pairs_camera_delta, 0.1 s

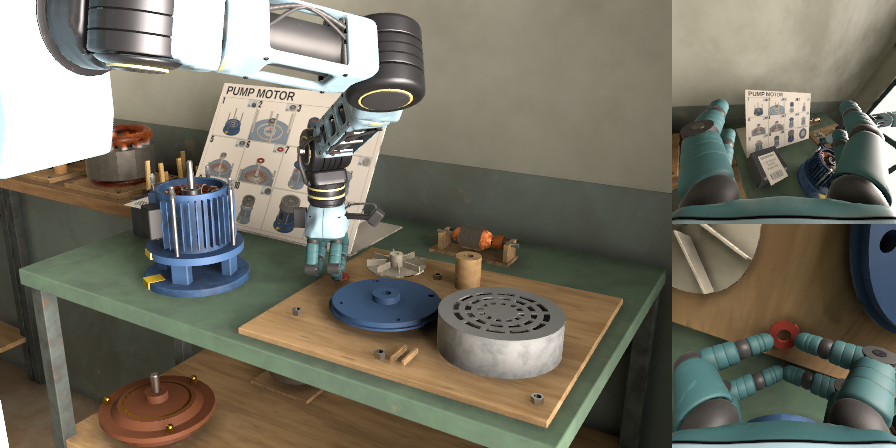R -13 93 1188, 1 95 32, -14 32 -94, 17, tips 19 -17 109, 19 17 109, -19 5 108, -19 -8 108. L -514 -356 1290, 93 -5 35, 35 -2 -94, 112, tips 19 66 131, 19 -66 131, -19 -66 131, -19 66 131. Base. Camera 472, -1 -95 -32

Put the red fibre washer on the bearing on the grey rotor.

R: position x=-15 y=-25 z=-7 rotation rx=-0.1 ry=-7.2 rz=-2.4 grip=-15 thumb thumb_x=+0 thumb_y=+2 thumb_z=-1 index index_x=+0 index_y=-4 index_z=-2 middle middle_x=+0 middle_y=-2 middle_z=-2 ring ring_x=+0 ring_y=+2 ring_z=-2 | L: position x=+0 y=+0 z=+0 rotation rx=+0.1 ry=+0.0 rz=+0.0 | base forward=+0 left=+0 turn_left=+0.0
